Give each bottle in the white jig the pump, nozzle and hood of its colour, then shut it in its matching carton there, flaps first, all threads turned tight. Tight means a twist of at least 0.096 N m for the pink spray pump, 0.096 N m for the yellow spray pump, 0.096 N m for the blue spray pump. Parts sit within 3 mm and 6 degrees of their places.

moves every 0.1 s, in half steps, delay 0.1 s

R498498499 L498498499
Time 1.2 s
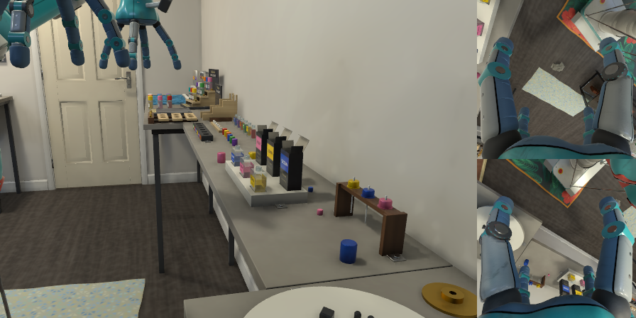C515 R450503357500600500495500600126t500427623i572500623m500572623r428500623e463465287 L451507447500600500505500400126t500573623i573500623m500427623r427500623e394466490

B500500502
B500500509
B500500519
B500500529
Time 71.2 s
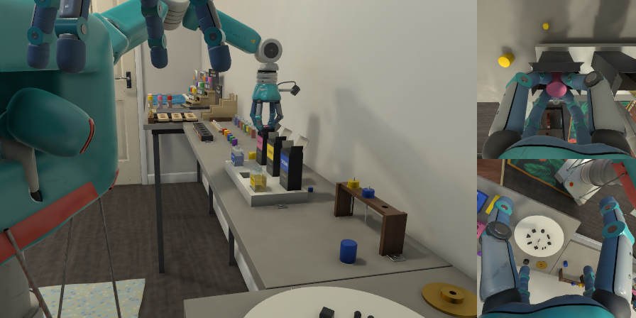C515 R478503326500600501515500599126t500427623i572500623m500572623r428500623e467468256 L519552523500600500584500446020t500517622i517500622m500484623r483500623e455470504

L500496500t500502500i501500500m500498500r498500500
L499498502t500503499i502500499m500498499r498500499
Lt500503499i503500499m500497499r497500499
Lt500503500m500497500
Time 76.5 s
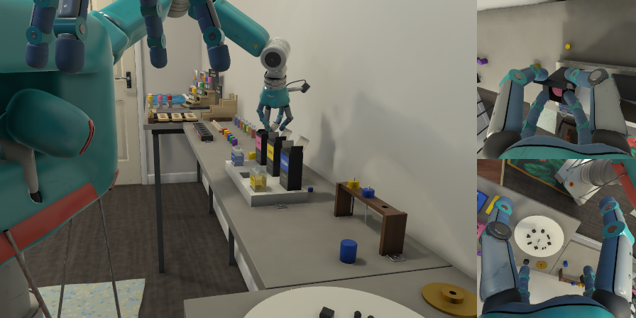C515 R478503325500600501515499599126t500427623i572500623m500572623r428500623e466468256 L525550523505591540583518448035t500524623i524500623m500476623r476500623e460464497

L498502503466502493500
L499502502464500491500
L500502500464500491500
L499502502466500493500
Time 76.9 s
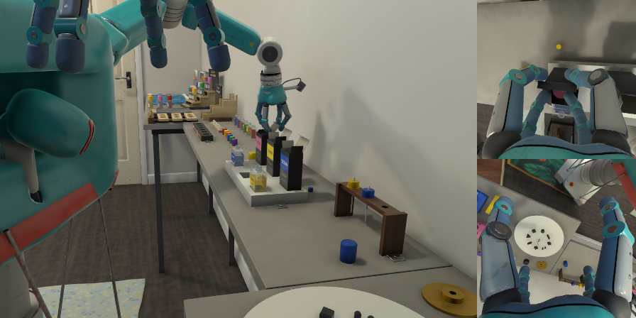C515 R478503326500600501515499599126t500427623i572500623m500572623r428500623e466468256 L525551524510598519584502445035t500524623i524500623m500476623r476500623e453470504

L499500502479500495500
hold
hold
L484498498
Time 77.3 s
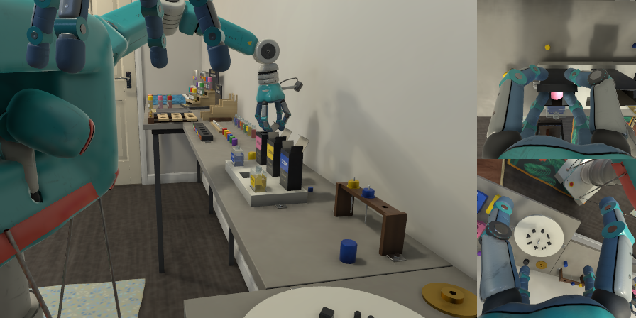C515 R478503326500600501515500599126t500427623i572500623m500572623r428500623e466468256 L525551524514599503584490446035t500524623i524500623m500476623r476500623e451473507

L472500494499502502500
L465504490498504496500
L471502492503502490500e425626552
L476500495503498485500e437608533
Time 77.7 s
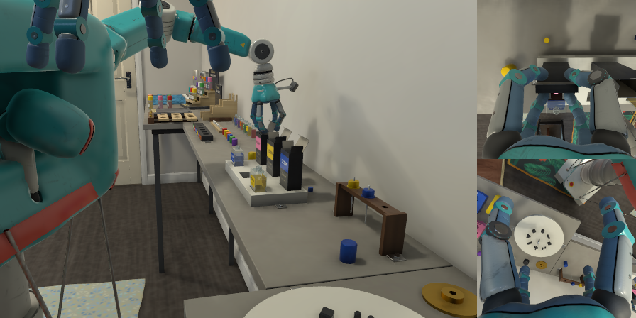C515 R478503325500600501515499599126t500427623i572500623m500572623r428500623e466468256 L521551523515599502583489445034t500524623i524500623m500477623r476500623e443483513

L474500498504498488500e449564515
L472500497502498494500
L475500497500500500500t500504500i504500500m500494501r495500501
L482500497497500515500i504500500m500494501
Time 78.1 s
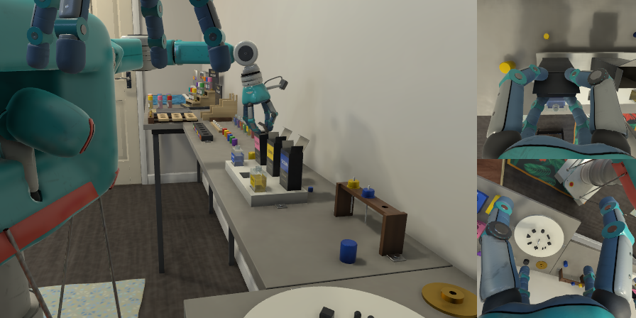C515 R478503325500600501515499599126t500427623i572500623m500572623r428500623e467468256 L516551522524597505582483446033t500524623i525500623m500477623r477500623e432499518

L491500499494500528500m500496500
L502496497493502530500m500499500e557426482
L504494498494502525500e561402470
L503492502495500521500i499500500
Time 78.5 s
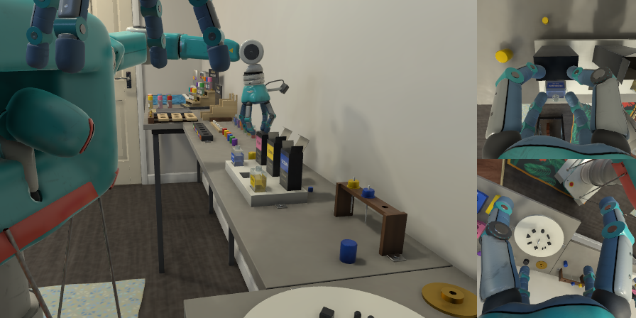C515 R478503326500600501515500599126t500427623i572500623m500572623r428500623e467468256 L514552521508600501584494445042t500528623i528500623m500472623r473500623e438491516

L509490509496498519500e589384428
L516490509497498518500
L518498498497500518500t500498499i499500499m500502499r503500499
L514500498497500510500
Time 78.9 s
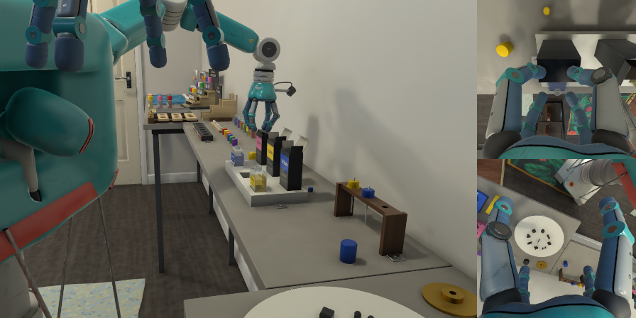C515 R478503325500600501515499599126t500427623i572500623m500572623r428500623e466468256 L515551522492600499584506446042t500528623i527500623m500472623r472500623e455470504

L507502500496500505500t500499500i499500500
L502506501499500502500m500501500
L500512500
L498516499t500501500m500499500r499500500
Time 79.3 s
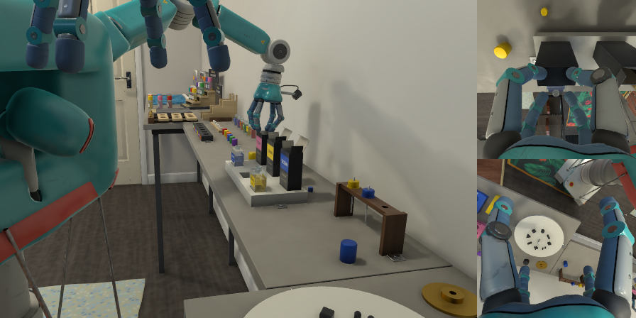C515 R478503325500600501515499599126t500427623i572500623m500572623r428500623e467468256 L517552522486599497583510446039t500526623i526500622m500474622r475500623e462470499

L497520500t500503501i502500501m500498501r497500501
Li503500502
Lt500505502i505500502
Lt500506503i506500503m500499500r499500500
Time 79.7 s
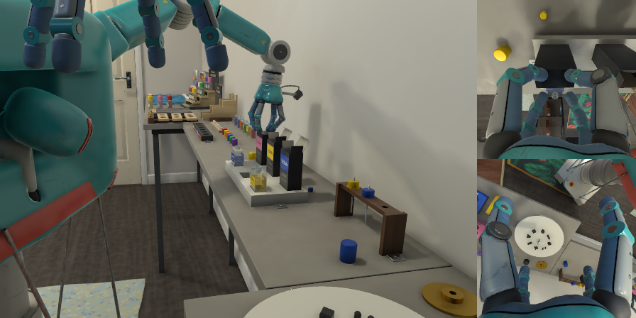C515 R478503325500600501515499599126t500427623i572500623m500572623r428500623e467468256 L518552522488599498583509446038t500524621i524500621m500473623r473500623e463470499

Lt500507503
Lt500508503i507500504
Lt500509503i508500504
Lt500510504i509500504
Lt500511504i510500504
Lt500512504i511500504
Lt500513504i512500505
Lt500514504i513500505
Lt500515504
Lt500514503i514500504
Lt500514503i515500504
L490514503t500514503i516500504
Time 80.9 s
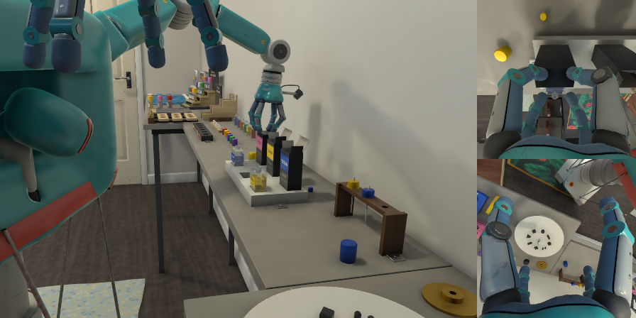C515 R478503325500600501515499599126t500427623i572500623m500572623r428500623e467468256 L519552522488599498583508446042t500527623i525500622m500472623r472500623e463470499

L490502503i516500504
L492486504499500502500t500511502i518500504m500498500r498500500
L495472504502500494500t500495499
L496462502504498488500t500491498i507500500m500499500
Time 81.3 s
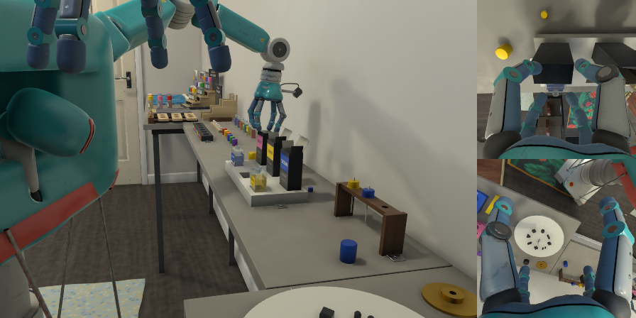C515 R478503326500600501515500599126t500427623i572500623m500572623r428500623e467468256 L518550522489599497583508445056t500540625i538500626m500471623r471500623e461470500

L497458500505498484500t500491498i492500498
L500468500503480485500t500495499i489500497
L500486500501440491500i490500498
L500496500500408500500
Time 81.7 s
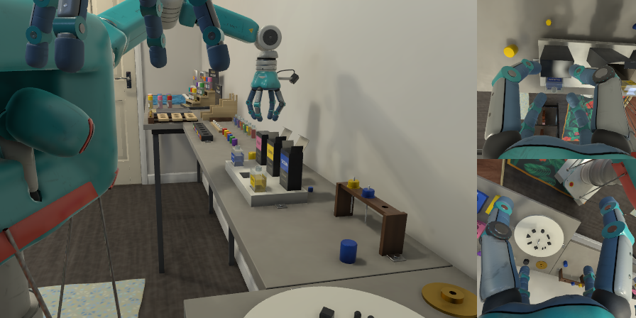C515 R478503326500600501515500599126t500427623i572500623m500572623r428500623e467468256 L519543522500600500590500456047t500530623i533500624m500470623r470500623e451470505

L498496499500396503500
L498496499500394503500
L498498499499392502500
L499498502499392502500
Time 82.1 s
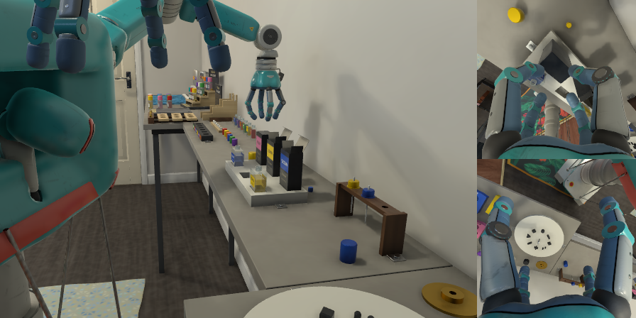C515 R478503325500600501515500599126t500427623i572500623m500572623r428500623e467468256 L519543522500600500595500530046t500530623i530500624m500470623r470500623e452467503

L500498500500394500500
L500496500500414500500
L500496500500454500500
hold
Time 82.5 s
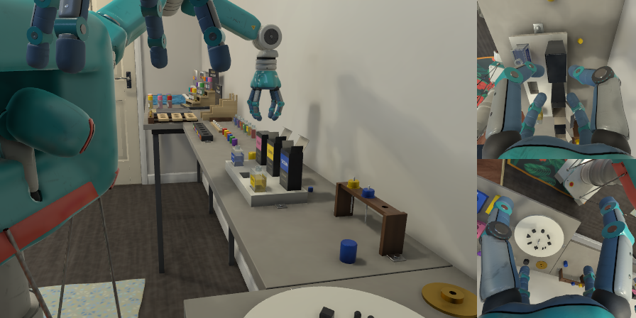C515 R478503325500600501515500599126t500427623i572500623m500572623r428500623e467468256 L519543522500600500556500583046t500530623i530500624m500470623r470500623e455462499

hold
hold
L498488499
L497480500
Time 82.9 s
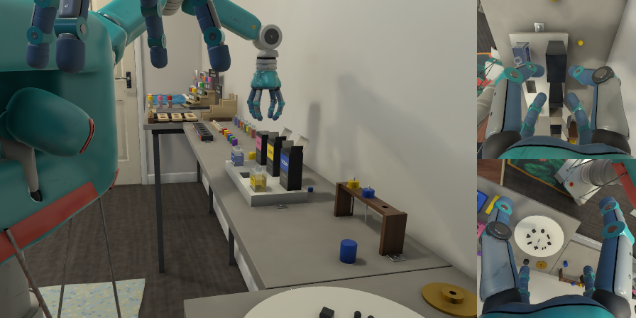C515 R478503326500600501515500599126t500427623i572500623m500572623r428500623e467468256 L519543522500600500554500584046t500530623i530500624m500470623r470500623e455462499

L497476500
L497478500
L498484499
hold
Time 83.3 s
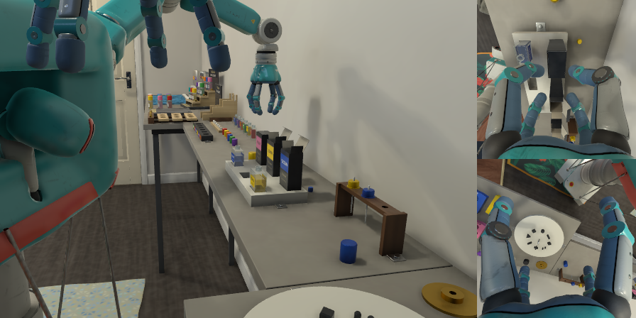C515 R478503326500600501515500599126t500427623i572500623m500572623r428500623e467468256 L519538522500600500554500584046t500530623i530500624m500470623r470500623e454460498

hold
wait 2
L497496500497500500500
L493496500497498500500e491508509
L488494499497498500500e484512515
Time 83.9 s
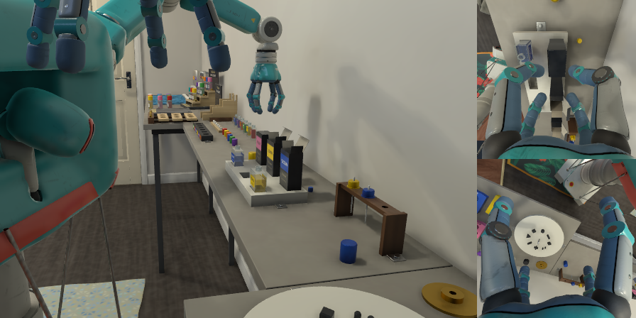C515 R478503325500600501515499599126t500427623i572500623m500572623r428500623e467468256 L518538522500600500554500584046t500530623i530500624m500470623r470500623e454460498

L485492497494498501500e479516522
L485492494493498503500e477520525
L483494493493498503500e476528530
L485496489495498504500e477538532
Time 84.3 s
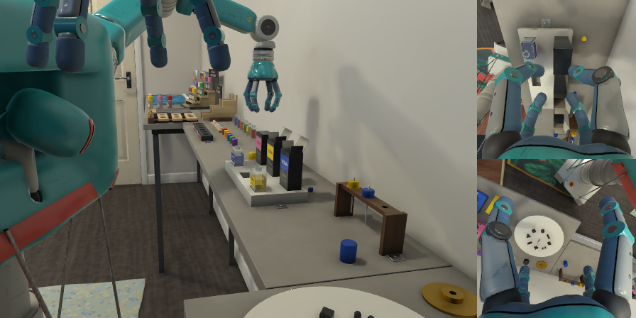C515 R478502326500600501515499599126t500427623i572500623m500572623r428500623e466468256 L516537522499600496552504585046t500530623i530500624m500470623r470500623e450464502

L491498486494498505500e482546532
L497500480495500504500e489550529
L502500477498500503500e494558528
L509498470498502503500e502562524
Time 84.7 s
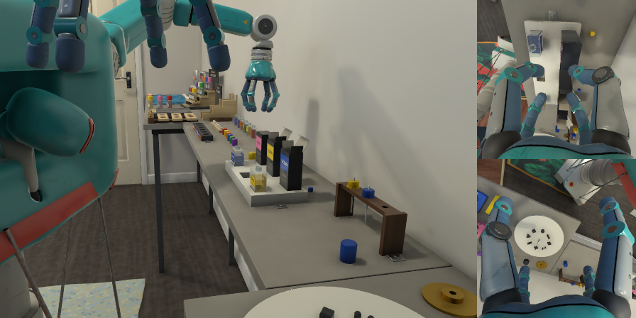C515 R478503326500600501515499599126t500427623i572500623m500572623r428500623e467468256 L514537519497600492551509585046t500530623i530500624m500470623r470500623e446472509

L516496467500502503500
L523494465502502501500
L527490463504504498500
L528486461507504497500
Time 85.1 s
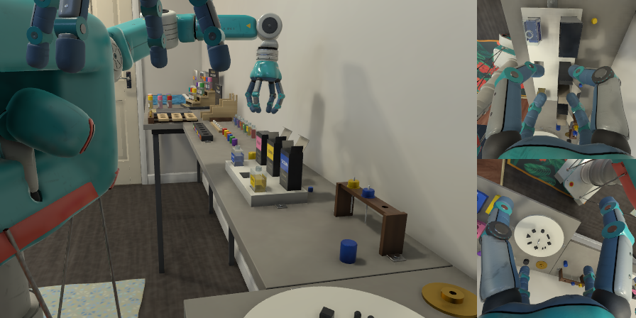C515 R478503326500600501515499599126t500427623i572500623m500572623r428500623e466468256 L518536512495600492552509585046t500530623i530500624m500470623r470500623e448486513

L530482462507502497500
L529482464507502497500e537536493
L526482467505502496500e536530491
L522482474505500496500e529522491
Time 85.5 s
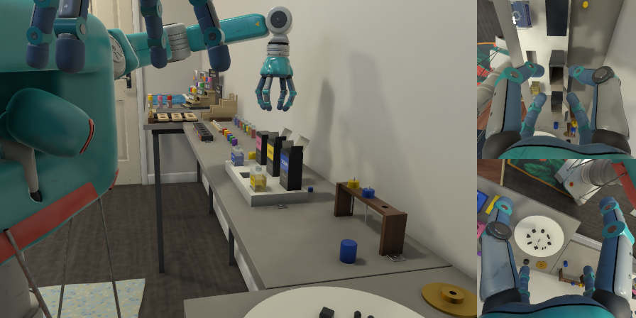C515 R478503326500600501515500599126t500427623i572500623m500572623r428500623e466468256 L525533504497600497554504584046t500530623i530500624m500470623r470500623e456494512

L514484481505500496500e516514495
L505490489e512512497
L502494497e507504497
hold
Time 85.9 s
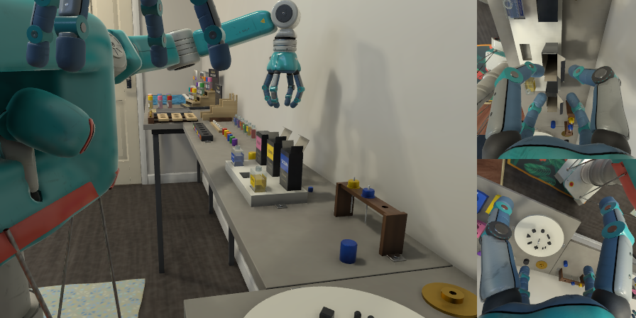C515 R478502326500600501515499599126t500427623i572500623m500572623r428500623e466468256 L529530499500600500554500584046t500530623i530500624m500470623r470500623e460497511

hold
hold
hold
hold
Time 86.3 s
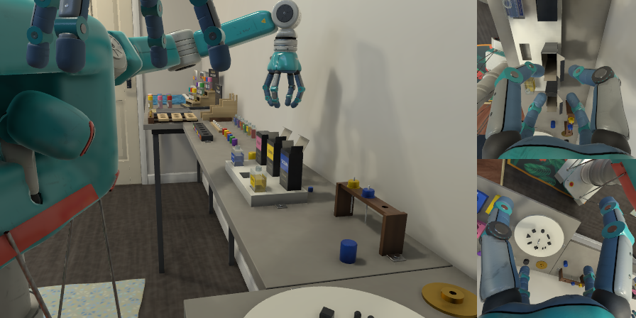C515 R478503326500600501515499599126t500427623i572500623m500572623r428500623e466468256 L529531499500600500554500584046t500530623i530500624m500470623r470500623e461497511

L506500482e504498498
L515504462e519494491
L526508437e531496485
L534512419e546504477
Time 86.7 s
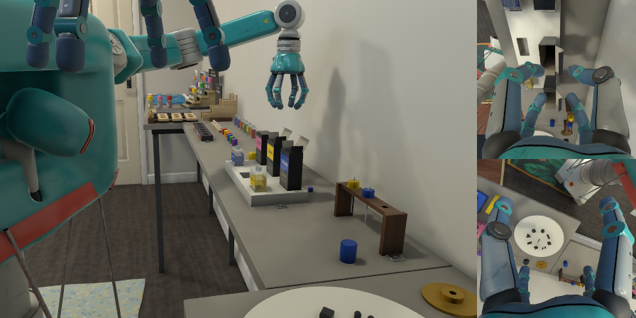C515 R478503326500600500515500599126t500427623i572500623m500572623r428500623e467468256 L531532494500600500554500584046t500530623i530500624m500470623r470500623e463497510

L538510409e554502470
L538512407e557506465
L537510408501500498500e557510462
Re498496499 L538510409e559508456
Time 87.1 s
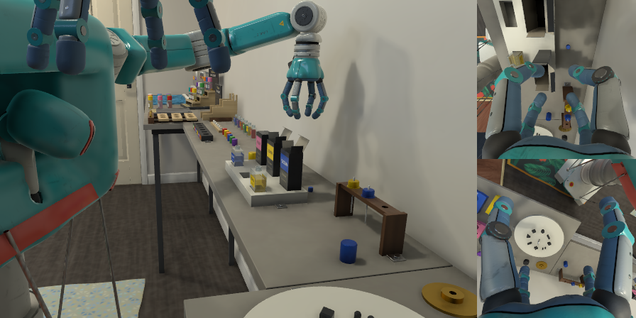C515 R478503325500600500515500599126t500427623i572500623m500572623r428500623e467468256 L540535474500600500554500584046t500530623i530500624m500470623r470500623e474497504

L538512409e560510452
L538514407e561506446
L538512407e557502442
L537512408e556504437
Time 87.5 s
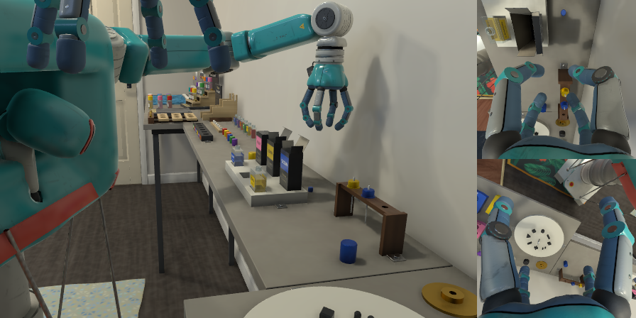C515 R478503326500600500515500599126t500427623i572500623m500572623r428500623e466468256 L548538455500600500554500584046t500530623i530500624m500470623r470500623e487499493

L536520413
L533532420
L525548442
L513558468
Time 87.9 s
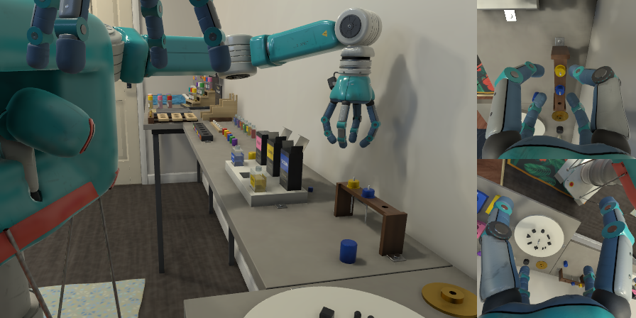C515 R478503325500600501515500599126t500427623i572500623m500572623r428500623e466467256 L556544436500600500554500584046t500530623i530500624m500470623r470500623e498501480

L504540488
hold
L497498500
hold
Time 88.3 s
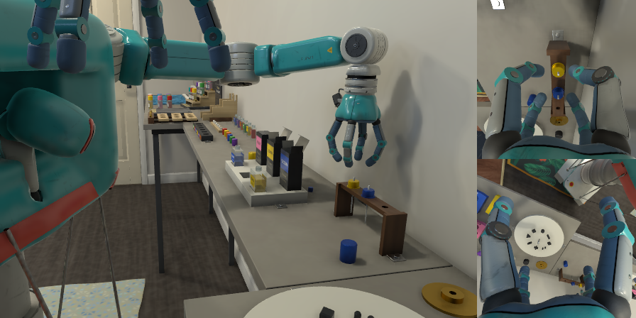C515 R478503326500600501515500599126t500427623i572500623m500572623r428500623e466468256 L557551434500600500554500584046t500530623i530500624m500470623r470500623e500505476

hold
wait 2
L499496502
hold
hold
